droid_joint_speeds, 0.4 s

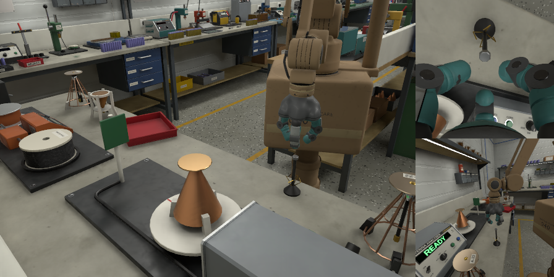R joints 7 40 152 0 89 -60, 520 -62 1116, 1 0 -100, 61 79 1, 35, tips 0 -28 119, 24 14 119, -24 14 119. Torso joints 357. Camera 1309 -83 1491, -86 -25 -44, -26 97 -4

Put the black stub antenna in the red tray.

[-0.01, 0.01, 0.01, -0.02, 0.01, -0.02, 0.73, 0.000, 0.000, 0.000, 0.000, 0.000, 0.000, 0.000, 0.000, 0.000, 0.000]
